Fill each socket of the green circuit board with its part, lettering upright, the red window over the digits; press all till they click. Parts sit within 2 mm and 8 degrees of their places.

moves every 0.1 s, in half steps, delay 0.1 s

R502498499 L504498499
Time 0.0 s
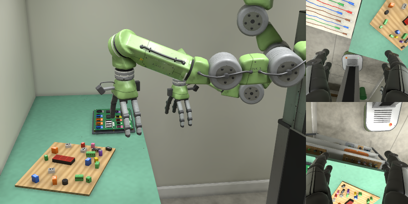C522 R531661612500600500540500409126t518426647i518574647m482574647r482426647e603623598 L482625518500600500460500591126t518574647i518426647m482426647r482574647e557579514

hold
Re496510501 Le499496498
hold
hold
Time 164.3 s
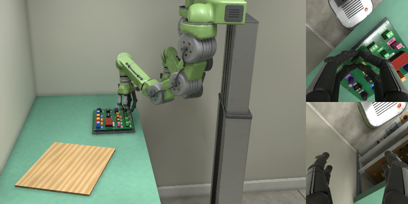C522 R526692756500600500446500416126t518426647i518574647m482574647r482426647e552655688 L472686689508599494446500416002t518510646i518491646m482492646r482509646e514642634

L502500499t500496500i500503501m500503501r500497501
Lt500495500i500504500m500504500r500496500
L502500499500500500500t500497499i500504499m500503499r500496499
Lt500493496i500510495m500510495r500489495
Lt500496498i500506497m500506497r500494497
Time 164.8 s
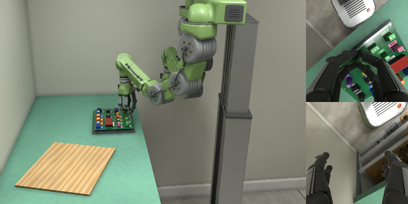C522 R526692756500600500446500416126t518426647i518574647m482574647r482426647e552655688 L472686689509599494447500415000t518506647i518493647m482494646r482507646e514643634

Li500506498m500505498
Lt500496499m500505498
hold
Lt500496498i500505498r500495498
L503504497t500497498
L505512496
L508522491
L511532488m500504498
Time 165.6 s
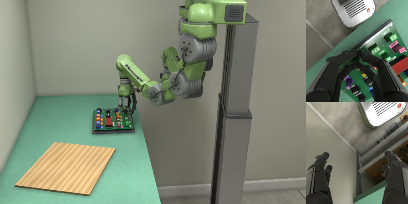C522 R526692756500600500446500416126t518426647i518574647m482574647r482426647e552655688 L473687689508600495447500415000t518506646i518494647m482495646r482506646e514644634

L514542486r500496499
L514552486
L514550486i500504498m500504500r500497500
L512542486
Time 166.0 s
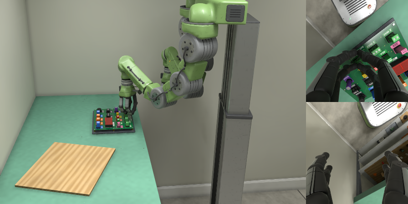C522 R526691755499600500446500416126t518426647i518574647m482574647r482426647e552655688 L473689689504600498447500415000t518506646i518494647m482494644r482507644e516646632

L505510493m500503501
L493478498t500497499
L469472499r500497500
L448478498
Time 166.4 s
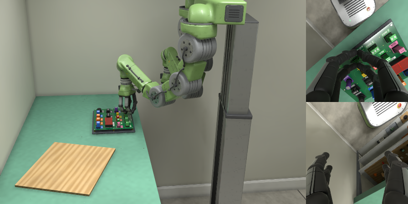C522 R526692756500600500446500416126t518426647i518574647m482574647r482426647e552655688 L470686689508600495447500415000t518506646i518493647m482494646r482507646e513642635

L451498496
L462506497
L480510498
L495512497t500498498i500504498
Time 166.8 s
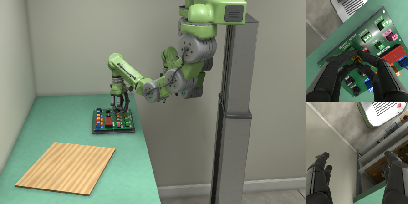C522 R526692755500600500446500416126t518426647i518574647m482574647r482426647e552655688 L462686689509599494447500415000t518506646i518493647m482494646r482507646e508640637

L508520491
L514530489
L517542486
L516550485t500497499
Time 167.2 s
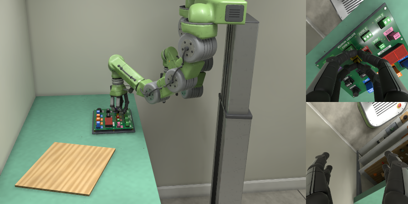C522 R526691755500600500446500416126t518426647i518574647m482574647r482426647e552655688 L462688689506600496447500415000t518507646i518494646m482495644r482507644e509642635

L514550486m500502500r500497500
L513542487
L505510493m500501501
L499478496r500498502
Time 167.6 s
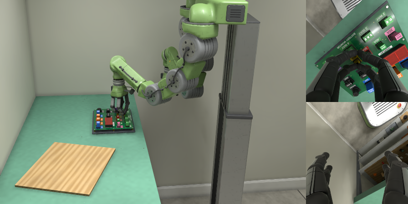C522 R526692755500600500446500416126t518426647i518574647m482574647r482426647e552655688 L463688688505600496447500415000t518507646i518494646m482495643r482506643e509642635

L500472477m500501501
L504478453
L512498444
L509506457i500503499m500503499
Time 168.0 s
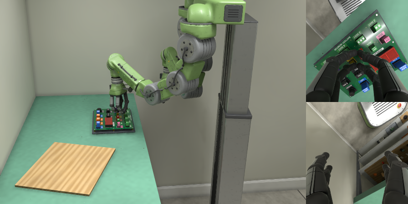C522 R526692756500600500446500416126t518426647i518574647m482574647r482426647e552655688 L463685681508600495447500415000t518507646i518494646m482493645r482507646e510642631

L505512478t500498499r500497499
L502516493
L505522496
L511530491
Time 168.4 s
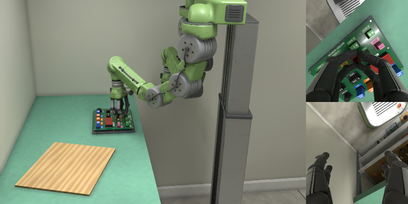C522 R526692756500600500446500416126t518426647i518574647m482574647r482426647e552655688 L463688679508600495447500415000t518507646i518494646m482493645r482506645e511644629

L517540486
L516548485
L514548486
L513542487m500502501r500499501
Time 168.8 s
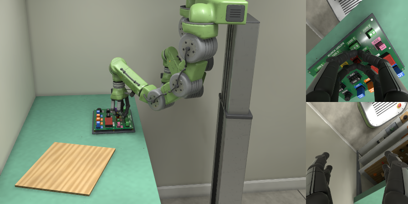C522 R527691755499600500446500416126t518426647i518574647m482574647r482426647e552655688 L464688679505600497447500415000t518507646i518495645m482494643r482506643e513646628

L505510493
L503478497
L524472488m500501501
L551480477
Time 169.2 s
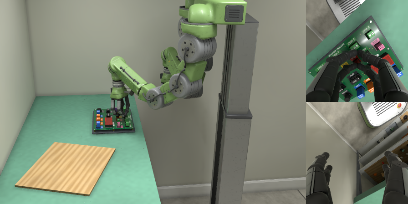C522 R526692756500600500446500416126t518426647i518574647m482574647r482426647e552655688 L464686678508600495447500415000t518507646i518494646m482494645r482507645e512645629

L562500471
L549508478
L526514487
L507516497t500497499
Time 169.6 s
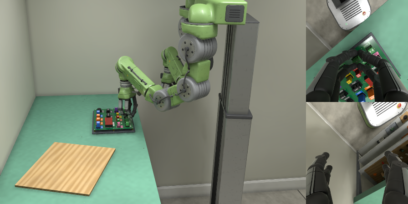C522 R526691755500600500446500416126t518426647i518574647m482574647r482426647e552655688 L475686674508600495447500415000t518507646i518494646m482494645r482507645e520645623

L505524496m500503500r500497500
L510532490
L514540486m500503500r500497500
L514550486
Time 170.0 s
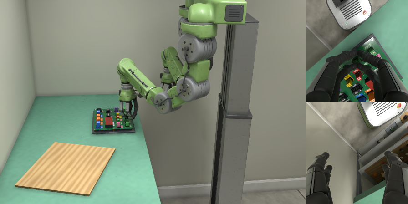C522 R526691756500600500446500416126t518426647i518574647m482574647r482426647e552655688 L475688674506600496447500415000t518507646i518494646m482494644r482507644e521648622

L514550486r500497500
L513544487
L505510493r500496501
L499478493
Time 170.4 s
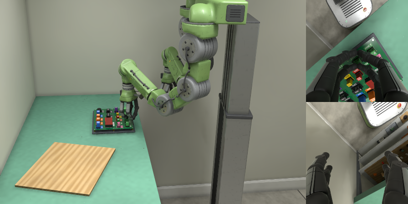C522 R526691755500600500446500416126t518426647i518574647m482574647r482426647e552655688 L475689674504600497447500415000t518507646i518494646m482494643r482507643e522649621

L499472467
L505480439m500503499
L512500432
L512508447
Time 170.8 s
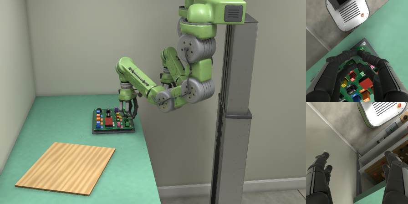C522 R526691756500600500446500416126t518426647i518574647m482574647r482426647e552655688 L476685664508600495447500415000t518507646i518494646m482494646r482507646e524644616

L506512472
L501516492
L505522496r500496499
L511530491
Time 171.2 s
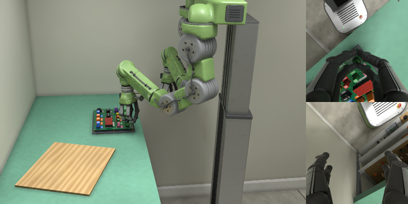C522 R526692756500600500446500416126t518426647i518574647m482574647r482426647e552655688 L476688661508600495447500415000t518507646i518494646m482494645r482507645e526646613

L516540487
L516548487
L516548487r500497500
L512542490
